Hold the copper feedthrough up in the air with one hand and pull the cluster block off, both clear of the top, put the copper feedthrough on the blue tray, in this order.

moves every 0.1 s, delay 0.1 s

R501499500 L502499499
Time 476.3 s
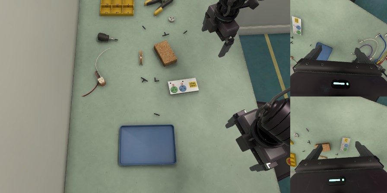C566 R559666376500600500537500407110e617583424 L561651281500600500537500407110e636580258

B501497505
L502500500 B505490516
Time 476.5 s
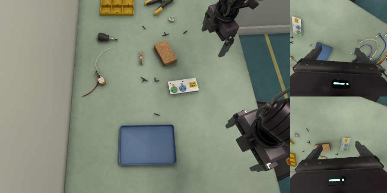C566 R559666376500600500537500407110e617583424 L561651281500600500537500407110e636580258

B510481532
R499501500 B514473546
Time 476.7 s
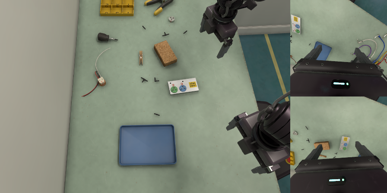C566 R556666374500600500540500408110e613583424 L561651279500600500540500408110e636580259

B517466557
B520461565
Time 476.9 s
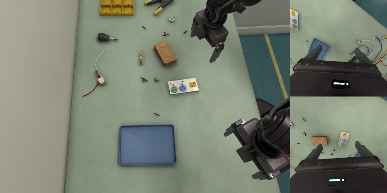C566 R546666369500600500547500412110e602583424 L560651275500600500547500412110e636580261

B521460568
B521461566
